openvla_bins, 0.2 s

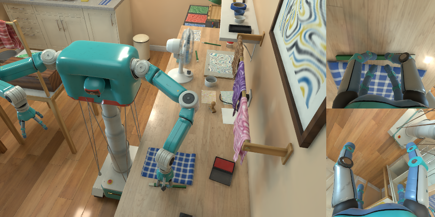R -689 93 1233, 1 73 68, 98 14 -16, 126, tips 0 -73 123, 72 0 123, 0 72 123, -72 0 123. L 10 374 1167, 1 73 68, -77 44 -47, 28, tips 0 21 123, 20 0 123, 0 -20 123, -21 0 123. Base. Camera 2011, -1 -73 -69

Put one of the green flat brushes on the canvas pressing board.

128 128 128 128 128 128 255 128 128 128 128 128 128 128 128 128 128 128 128 128 129 130 128 128 128 56 128 128 128 128 128 128 128 128 128 128 128 128 128 128 128
